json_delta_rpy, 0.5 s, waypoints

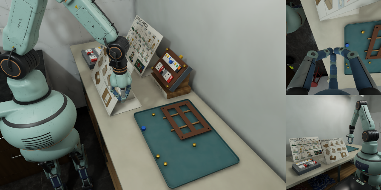R -187 -389 178, 1 0 -100, -56 -83 -1, 4, tips 0 -10 146, 8 4 147, -9 5 147. Base. Camera -894 -252 792, 73 -24 -64, -32 -95 0

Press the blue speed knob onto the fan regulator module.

{"arm": {"position": {"x": -59.8, "y": -67.2, "z": -91.8}, "rotation": {"roll": -0.1, "pitch": 0.2, "yaw": -4.4}, "thumb": {"thumb_x": 0.0, "thumb_y": -0.2, "thumb_z": 0.1}, "index": {"index_x": 0.1, "index_y": 0.1, "index_z": 0.1}, "middle": {"middle_x": 0.5, "middle_y": 0.5, "middle_z": 0.3}}, "base": {"forward": -0.2, "left": 0.0, "turn_left": 0.0}}
